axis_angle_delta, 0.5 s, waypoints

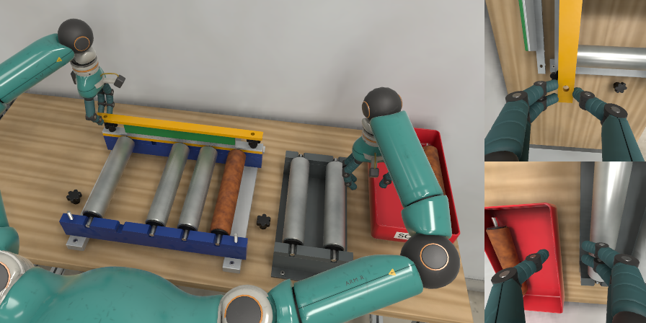R 484 -456 120, 2 -10 -99, 0 99 -10, 50, tips 0 -34 146, 12 33 146, -12 33 146. L 570 216 154, 4 0 -100, -100 0 -4, 18, tips 0 19 145, 12 -17 146, -12 -17 146. Base. Camera -211 -262 920, 66 10 -74, 15 -99 1

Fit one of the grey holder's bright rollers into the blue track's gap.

right position: -3.7 6.4 -0.3; rotation: 1.00 0.03 0.01 6.3; gripper: 5.0; thumb: 0.0 0.0 0.0; index: 0.0 -0.1 0.0; middle: 0.0 -0.1 0.0
left position: 0.0 0.0 0.0; gripper: 0.3; thumb: 0.0 -2.0 -0.9; index: 0.0 1.6 -0.6; middle: 0.0 1.4 -0.6
base: 0.0 0.0 0.0
